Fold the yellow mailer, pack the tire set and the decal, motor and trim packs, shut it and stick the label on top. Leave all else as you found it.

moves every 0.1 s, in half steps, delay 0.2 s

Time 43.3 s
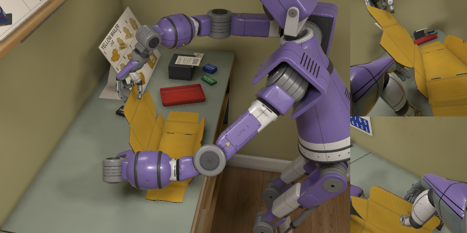C538 R452717560516594471403520512034t515522624i523571625m506571625r490540567e534673609 L455765513525594524515520403075t515498624i523408625m506408625r490460566e516718475

Rt500502500i500498500m500498500 Lt500497500i500503500m500503500
Rt500504500i500496500m500496500 Lt500491500i500508500m500508500
Ri500496500m500495500 Lt500488500i500512500m500512500
Rt500503500i500496500m500495500 Lt500488500i500512500m500512500
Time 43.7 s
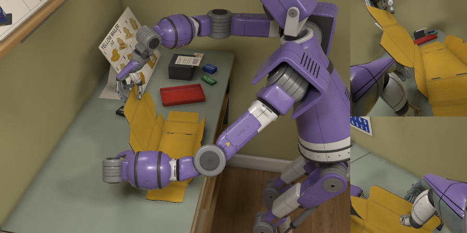C538 R453718559516594471403520512032t515523624i523570625m506570625r490540567e534674609 L455765513525594524515520403072t515497624i523410625m506410625r490460566e516718475

Rt500503500i500496500m500495500 Lt500489500i500511500m500511500
Ri500496500m500495500 Lt500497500i500501500m500501500r500500499
Rt500503500i500495500m500495500 Lt500490499i500505500m500505499r500500498
Rt500503500i500495500m500495500 Lt500499500i500502500m500502500r500501500
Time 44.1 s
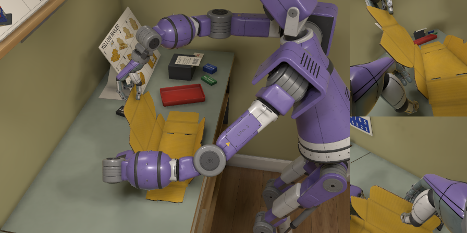C538 R453718559516594471403520512022t515527624i523565625m506563625r490540567e534674609 L455765513525594524515520403043t515482624i523425625m506424625r490460566e516718475

Rt500503500i500495500m500495500 Lt500496499i500504499m500504499r500500501
Rt500503500i500495500m500495500 Lt500502500i501500500m500501500
Rt500503500i500495500m500495500 Li500499500
Rt499504500i500495500m500495500
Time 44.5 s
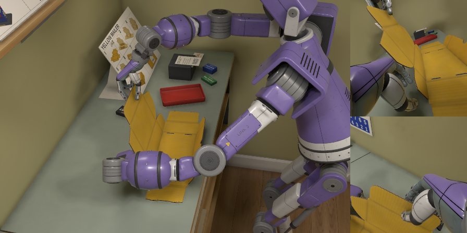C538 R453718559516594471403520512013t515530624i524560625m506558625r490540567e534674609 L455765513525594524515520403037t515479624i523427625m506427625r490460566e516718475

Rt499504500i500495500m500496500
Rt500504500i500495500m500497500
Rt500504501
Rt501500500i500498499
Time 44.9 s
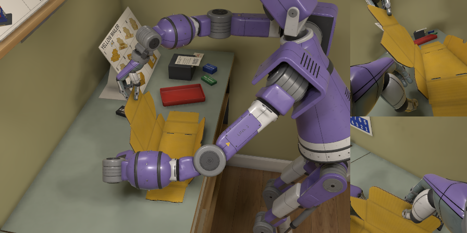C538 R452718559516594471403520512002t515535624i524553626m506552626r490540567e534674609 L455765513525594524515520403038t515480624i523426625m506427625r490460566e516718475

R500500500t501509497i499495498m500495498r500500498
Rt502518493i497491496m499491495r500500497
Rt502524490i497489495m499489494r500500497
Ri497489495m499490494r500500497
Ri497488495m499489494r500500497
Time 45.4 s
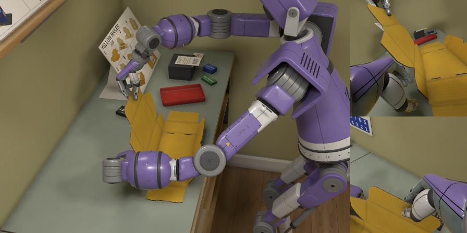C538 R452718559516594471403520512000t515537624i524551625m506550625r490540565e534674609 L455765513525594524515520403038t515480624i523426625m506427625r490460566e516718475

Rr500500497
Rr500500497
hold
Rr500501497
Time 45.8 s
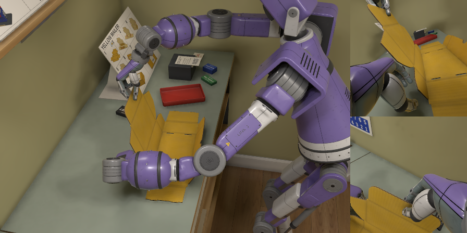C538 R452718559516594471403520512000t516537624i524550625m508549625r490540561e534674609 L455765513525594524515520403038t515480624i523426625m506427625r490460566e516718475

hold
hold
R504504500t502523490r500501499
R511508497
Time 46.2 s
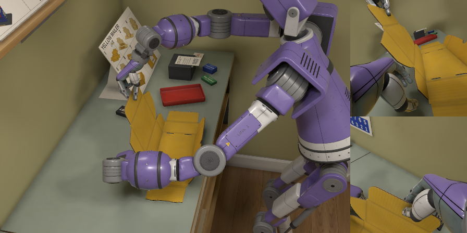C538 R452718559516594471403520512000t516537624i524550625m508549625r490541557e534674609 L455765513525594524515520403038t515480624i523426625m506427625r490460566e516718475

R523506497501502505500
R534504494502504508500r500501499 L500502500500498500500
R541504494501504510500 L505504496503488502500
R543506493501502510500 L510504492508478502500
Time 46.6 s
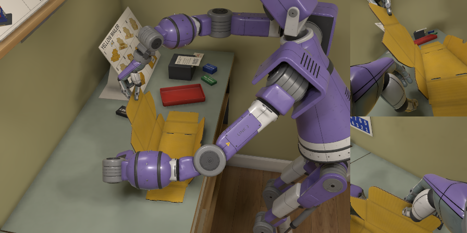C538 R454718559515595471403519512000t516538624i525550625m508549625r490542557e534674612 L455765513525594524515520403038t515480624i523426625m506427625r490460566e516718475

R544506491503502511500 L512506488510472503500
R542508492504502509500 L512506488511470504500
R542508492502502508500 L513506489511470504500
R542508492502502508500e509496524 L513506489511470504500
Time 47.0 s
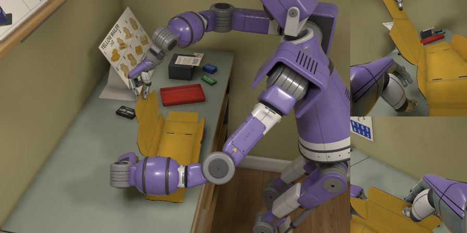C538 R461716558506596472402510515000t516538624i525550625m508550625r490543556e537673622 L457765512521593529525524406038t515480624i523426625m506427625r490460566e523722470

R542508492502504508500e510494522 L511508490511470504500
R537508492502504508500i496490496m497488494 L511506490511474504500
R525508494501502505500 L507504492508484502500
hold
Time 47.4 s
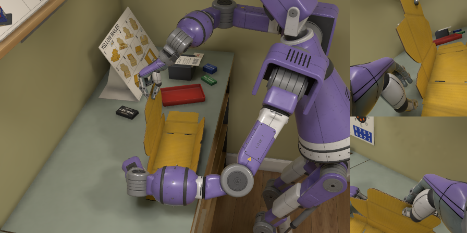C538 R470715557496596474402501517000t515537624i524550625m508550625r490543556e540672627 L459767510509591541546533418038t515480624i523426625m506427625r490460566e535728463

Rt505523491m502489494 L499502502
hold
hold
hold
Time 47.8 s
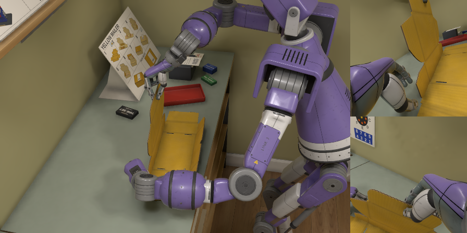C538 R473715556493596474402498518000t513537624i522549625m502549625r490543556e540672629 L460767509505589545551536422038t515480624i523426625m506427625r490460566e540729462

hold
L500502500
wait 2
L500500500
Rt504524490
L512498495
L531496486501498503500
L546498485501506514500
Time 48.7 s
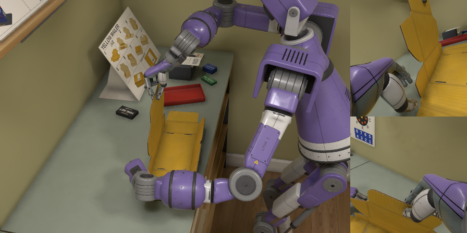C538 R473715556493596474402498518000t513537624i522549625m502549625r490543556e540672629 L460767509505589545551536422038t515480624i523426625m506427625r490460566e540730462

L552502491498522531500
L549502503492534542500
L545500517486536547500
L543500530478534545500i501502500
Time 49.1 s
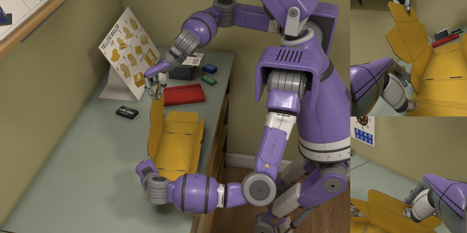C538 R473715555493596474402498518000t513537624i522549625m502549625r490543556e540672629 L469767507495590544538542418039t515480624i523425625m506427625r490460566e549731458

L539498541472530539500
L534496550468524530500
L529498557469514526500
Rt503524490m503489493 L519500562472506521500
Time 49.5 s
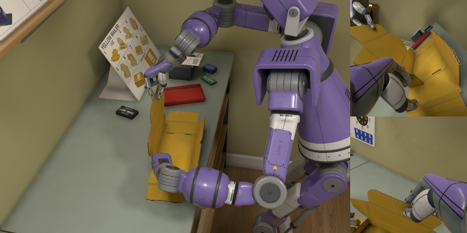C538 R473715555493596474402498518000t513537624i522549625m502549625r490543556e540672629 L477767513475591532504534406037t515480624i524428625m506427625r490460566e557732456

L504500565474502517500m500498500
L485496558478500517500m500498501
L470496547482500515500
Rm500490494 L472496532487500511500m501498501
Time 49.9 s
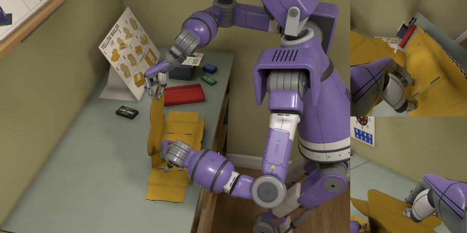C538 R473715556493596474402498518000t513537624i522549625m504549625r490543556e540672629 L480767524464592516497516401037t515480624i524427625m506428625r490460566e556732455

L485498514
L508502486506500497500
L530504453520500486500m500499500e542492471
L526504427530498476500e546488469
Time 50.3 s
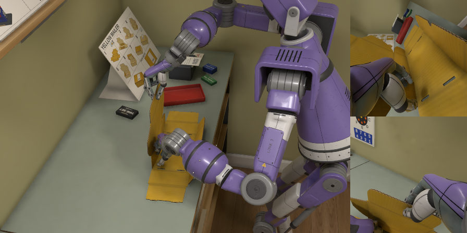C538 R473715556493596474402498518000t514537624i522549625m505550625r490543556e540672629 L476766530457590507496506400038t515480624i524427625m507426626r490460566e550733460

L499504414538496471500m499500500e524490482
L495504409527496478500m499501500
L523508414500502496500
L553510417479506508500
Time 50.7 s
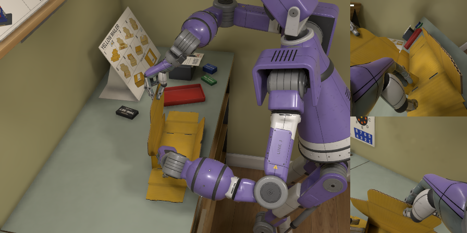C538 R473715556493596474402498518000t513537624i522549625m505550625r490543556e540672629 L479766516472592527501528404038t515480624i524427625m506426626r490460566e557731454

L568512419469510517500
L574514425469510517500
L579514437473510514500
L586514455481506509500
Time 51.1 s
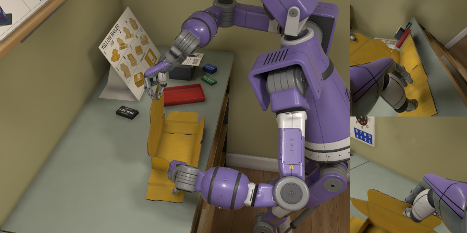C538 R473715556493596474402498518000t513537624i522549625m505550625r490543556e540672629 L490769498466593515494514401038t515480624i524427625m506427626r490460566e569725447

L595512472
L577508487
L537504496
hold
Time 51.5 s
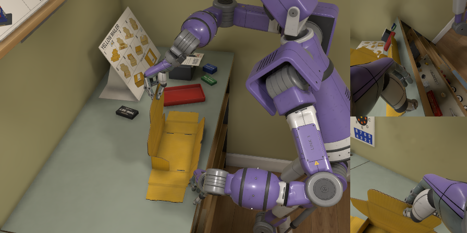C538 R473715556493596474402498518000t513537624i522549625m505550625r490543556e540672629 L508771489461592506491503400038t515480624i524427625m506427626r490460566e590720445

hold
hold
L496504523
L491508543
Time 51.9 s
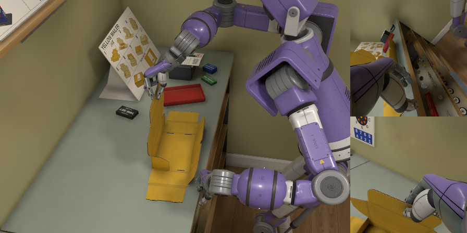C538 R473715556493596474402498518000t513537624i522549625m505550625r490543556e540672629 L511771488461592506491503400038t515480624i524427625m506427626r490460566e594719446

L487508555
L483504548
L472492532504500498500
L458484517510500494500i499496501
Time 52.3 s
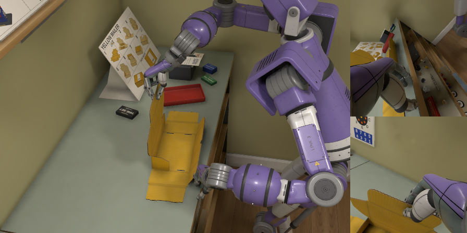C538 R473715556493596474402498518000t513537624i522549625m505550625r490543556e540672629 L509772496461592506491503400038t515480624i524427625m506427626r490460566e591722446

L450482510520500489500i499499500
L449486512526500483500
L451484520526500476500
L456482532520500470500
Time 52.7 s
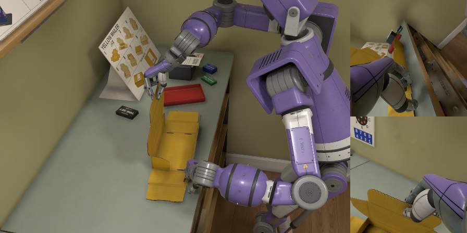C538 R473715556493596474402498518000t513537624i522549625m505550625r490543556e540672629 L501770501467593516491513401038t515480624i523427625m506427626r490460566e582724446

L462480541510500467500
L467480548500500465500m500498499
L477480559491500472500
L493486563484500479500
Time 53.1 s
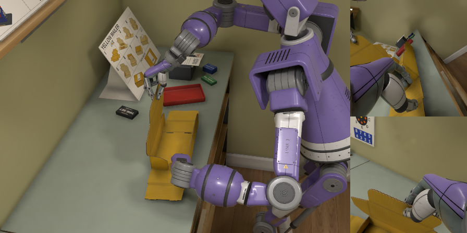C538 R473715556493596474402498518000t513537624i522549625m505550625r490543556e540672629 L493766509489596526495526404038t515480624i523427625m506428625r490460566e565725447

L517494566479500488500
L537502559476500498500i501499500
L547510546476500502500m500501500
L546514532477500503500m500501501
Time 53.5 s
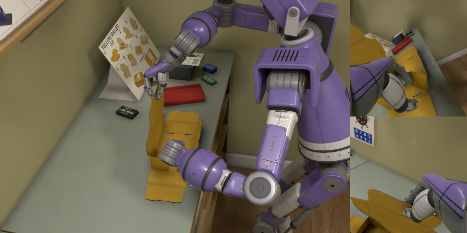C538 R473715556493596474402498518000t513537624i522549625m505550625r490543556e540672629 L493764520501599516498516401038t515480624i523428625m506426625r490460566e550723449

L531510518i500498501
L506502501
L472490472517500498500e510500494
L449480445533500499500i500499500e520498489
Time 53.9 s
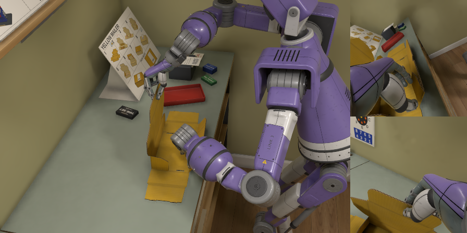C538 R473715556493596474402498518000t514537624i522549625m505550625r490543556e540672629 L502766527500600500498500400038t515480624i524427625m506427625r490460566e549723450

L461484419536500505500e551498481
L490494411530500515500
L506502439517500515500i500501500
hold
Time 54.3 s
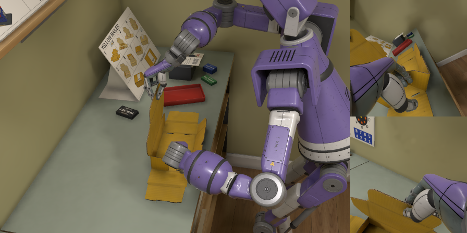C538 R473715556493596474402498518000t513537624i522549625m505550625r490543556e540672629 L495763518499598518498518402039t515480624i524426626m506427625r490460566e554722447

hold
Rt503524490m500490496 L497500501
L498500499
Le491476483
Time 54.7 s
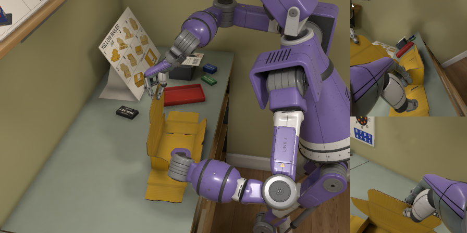C538 R473715556493596474402498518000t514537624i522549625m505550625r490543556e540672629 L495763510493596526496526403038t515480624i524427626m506427625r490460566e561723446

Rm501489494 Le483452469
Le478442466
Le478442471
Le477446475
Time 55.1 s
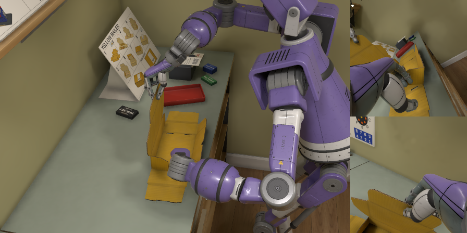C538 R473715556493596474402498518000t513537624i522549625m502549625r490543556e540672629 L495763510493596525496525403038t515480624i524427626m506427625r490460566e559718442

hold
Rt503524490m503489493
L499500502
hold
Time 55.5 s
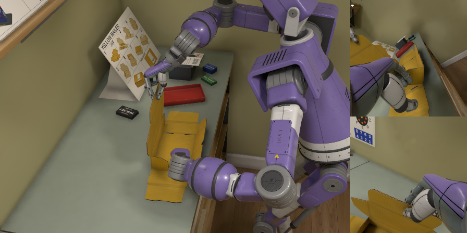C538 R473715556493596474402498518000t513537624i522549625m502549625r490543556e540672629 L495763510493596525496525403038t515480624i524427626m506427625r490460566e555708438

Rt502524490m500491495
hold
R499508502
R500508504m497492496 L498500503 B499501501
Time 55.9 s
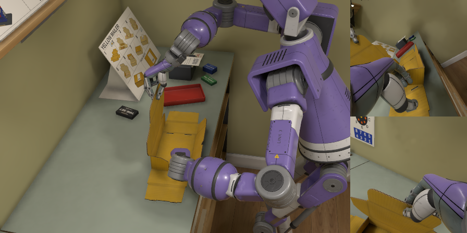C538 R473715556493596474402498518000t514537624i522549625m508549625r490543556e540672629 L495763510493596525496525403038t515480624i524427626m506427625r490460566e555708438

R498508508 L498500508 B497502501
R497508512 L496500511 B496504501
R495508516m499490495 L494500515 B495505501
R494510522 L492500518 B495507502
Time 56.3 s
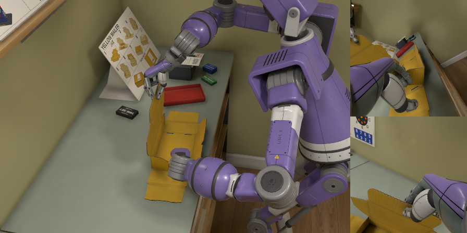C538 R473715556493596474402498518000t514537624i523550625m506550625r490543556e541672629 L496763510493596525497525403038t515480624i524427626m506427625r490460566e555708437

R492510525501502498500 L491502523500502500500 B494508502
R493510528 L489500526 B493509503
R492508530 L489500526 B491509503
R492510533m501489494 L490500529 B491510503
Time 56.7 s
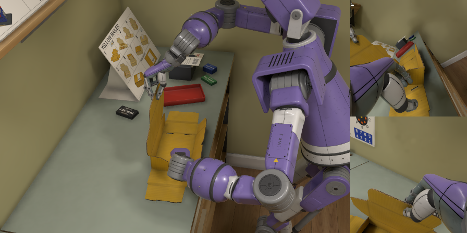C538 R473715556493596474402498518000t514537624i523550625m504550625r490543556e542672627 L495763511493597525496525403038t515480624i524427626m506427625r490460566e554709435

R491510534500502500500e510500518 L490500533500502500500 B490511503
R489510535 L487500534 B490511503
R488508537m497491496 L486500536 B490512504
R489508538501502498500 L488500537 B489513504
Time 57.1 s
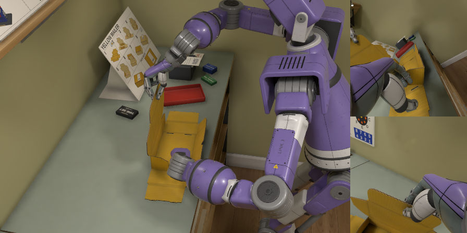C538 R473715556493596474402498518000t514537624i523550625m508550625r490543556e546672625 L495763510493597525497525403038t515480624i524427626m506427625r490460566e552711432

R489508538 L486500536500502500500 B489513504
R489510538m499490494 L486500536 B489512504
R488510540 L485500538 B489512504
R488510540500502500500 L487500539 B489513504
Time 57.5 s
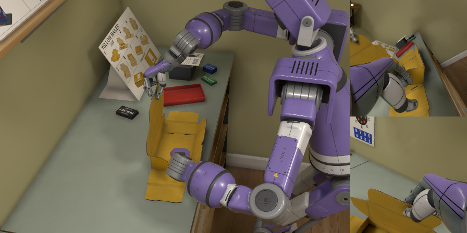C538 R473715556493597475402498518000t513537624i523550625m506550626r490543556e549672622 L495763510493597525497525403038t515480624i524427626m506427625r490460566e551715429

R489510538 L487500534502502501500 B489512503
R490510536 L488500532 B490512503
R491510534 L487500534 B490511503
R491510532499502497500 L487500530 B491510503
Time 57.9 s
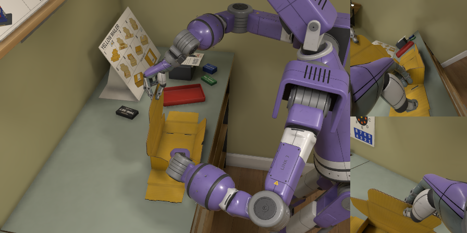C538 R473715556493597475402497518000t513537624i522550625m505550625r490543556e553673618 L495763510493596526497525403038t515480624i524427626m506427625r490460566e550719427

R490510529e505498507 L489502526500502500500 B492509503
R494510526 L490500524 B493509503
R493510524 L491500523 B493508502
R494510518500502500500 L492500518 B494506502
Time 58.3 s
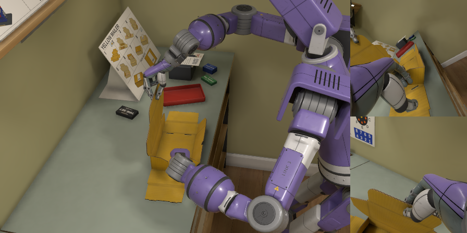C538 R473715556494596474402498518000t513537624i522550625m505550625r490543556e556673615 L495763510493596525496525403038t515480624i524427626m506427625r490460566e549722426

R496510514 L495502516 B496505502
R498510511 L496500511 B497504501
R496510507501500498500 L496500507 B498503501
hold
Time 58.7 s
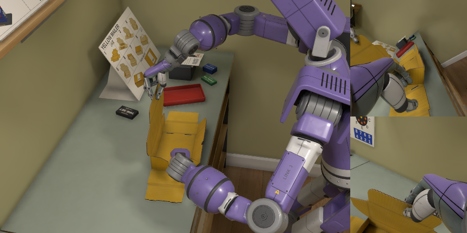C538 R473715555493596474402498518000t513537624i522550625m505550625r490543556e558673613 L495763510493596525497525403038t515480624i524427626m506427625r490460566e549724426

L499500502
hold
hold
hold
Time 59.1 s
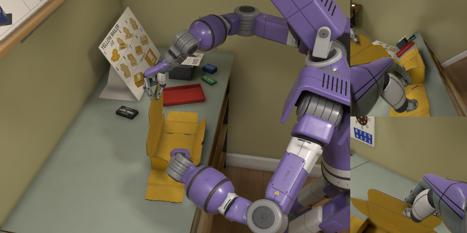C538 R472715555493596475402498518000t513537624i522550625m505550625r490543556e558673612 L495763510493596525497525403038t515480624i524427626m506427625r490460566e549724425

R490502501500498496500
R477504503499498490500
R472506504498498487500
R475506504498496487500 L500500500
R480506502499496490500
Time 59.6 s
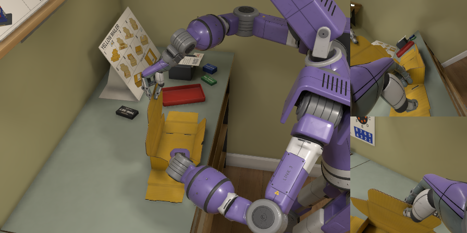C538 R471714556495597474402500517000t513537624i522550625m505550625r490543556e557673610 L495763510493596525497525403038t515480624i524427626m506427625r490460566e549724426

R483508502500498493500 L502502501
R498506499501500498500t504524490m500489494
R515506497501502505500 L503502499501502498500
R525506496501502510500
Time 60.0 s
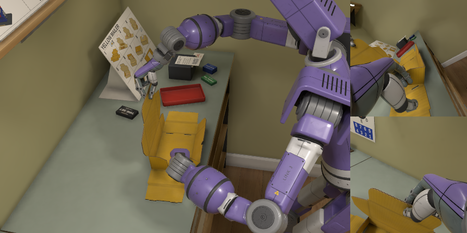C538 R466715556504596473402508515000t513537624i523550625m505550625r490543556e553673605 L495763510493596525497525403038t515480624i524427626m506427625r490460566e549724425

R528506496501502510500
R526506495502502508500e518496524
R524506495502502508500
R515508497
